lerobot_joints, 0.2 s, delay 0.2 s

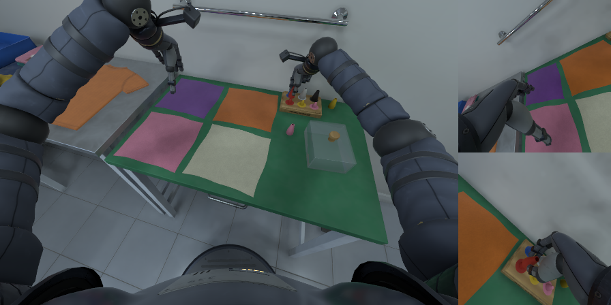R joints 72 30 -56 60 44 -70 32, 748 -280 849, 0 0 -100, 99 -16 0, 14, tips 14 32 124, 23 61 125, 6 60 125, -10 43 56, -22 42 51. L joints 83 34 -58 99 55 -98 52, 600 146 994, 0 0 -100, -100 0 0, 96, tips 15 12 123, 21 -106 124, 4 -106 125, -13 -107 122, -28 -104 102. Torso joints 568. Base. Head -1 54. Camera 124 -1 1270, 59 -1 -81, -2 -100 0
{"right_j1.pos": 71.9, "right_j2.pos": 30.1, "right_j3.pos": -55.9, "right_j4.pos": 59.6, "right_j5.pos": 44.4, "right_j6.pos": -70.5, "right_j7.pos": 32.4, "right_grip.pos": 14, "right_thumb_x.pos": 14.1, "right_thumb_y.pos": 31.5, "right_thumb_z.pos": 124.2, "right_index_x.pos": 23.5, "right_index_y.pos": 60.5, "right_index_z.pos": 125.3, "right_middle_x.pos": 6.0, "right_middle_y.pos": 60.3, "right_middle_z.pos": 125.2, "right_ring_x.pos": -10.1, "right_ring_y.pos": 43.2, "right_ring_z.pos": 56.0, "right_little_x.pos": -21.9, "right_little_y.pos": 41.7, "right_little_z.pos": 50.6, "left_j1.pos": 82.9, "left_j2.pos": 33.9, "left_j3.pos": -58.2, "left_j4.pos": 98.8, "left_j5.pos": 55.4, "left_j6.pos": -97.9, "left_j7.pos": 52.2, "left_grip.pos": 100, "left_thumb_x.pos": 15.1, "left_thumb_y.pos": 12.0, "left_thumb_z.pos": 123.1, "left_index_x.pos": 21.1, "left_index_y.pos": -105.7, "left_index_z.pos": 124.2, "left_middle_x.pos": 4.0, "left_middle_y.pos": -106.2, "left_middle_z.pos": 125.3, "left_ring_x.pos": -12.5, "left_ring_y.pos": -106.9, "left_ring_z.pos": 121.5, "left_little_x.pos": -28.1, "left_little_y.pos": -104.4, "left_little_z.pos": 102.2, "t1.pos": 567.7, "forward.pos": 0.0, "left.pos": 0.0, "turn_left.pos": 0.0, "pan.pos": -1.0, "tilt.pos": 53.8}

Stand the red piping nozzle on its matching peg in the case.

{"right_j1.pos": 71.1, "right_j2.pos": 30.0, "right_j3.pos": -55.9, "right_j4.pos": 59.2, "right_j5.pos": 44.1, "right_j6.pos": -69.6, "right_j7.pos": 32.4, "right_grip.pos": 0, "right_thumb_x.pos": 15.0, "right_thumb_y.pos": 42.4, "right_thumb_z.pos": 121.3, "right_index_x.pos": 22.5, "right_index_y.pos": 55.0, "right_index_z.pos": 123.5, "right_middle_x.pos": 6.1, "right_middle_y.pos": 56.2, "right_middle_z.pos": 123.3, "right_ring_x.pos": -10.5, "right_ring_y.pos": 42.7, "right_ring_z.pos": 55.9, "right_little_x.pos": -21.5, "right_little_y.pos": 41.7, "right_little_z.pos": 50.5, "left_j1.pos": 82.9, "left_j2.pos": 33.9, "left_j3.pos": -58.2, "left_j4.pos": 98.8, "left_j5.pos": 55.4, "left_j6.pos": -97.9, "left_j7.pos": 52.2, "left_grip.pos": 100, "left_thumb_x.pos": 15.1, "left_thumb_y.pos": 12.0, "left_thumb_z.pos": 123.1, "left_index_x.pos": 21.1, "left_index_y.pos": -105.7, "left_index_z.pos": 124.2, "left_middle_x.pos": 4.0, "left_middle_y.pos": -106.2, "left_middle_z.pos": 125.3, "left_ring_x.pos": -12.5, "left_ring_y.pos": -106.9, "left_ring_z.pos": 121.5, "left_little_x.pos": -28.1, "left_little_y.pos": -104.4, "left_little_z.pos": 102.2, "t1.pos": 567.7, "forward.pos": 0.1, "left.pos": 0.0, "turn_left.pos": 0.0, "pan.pos": -1.0, "tilt.pos": 53.8}
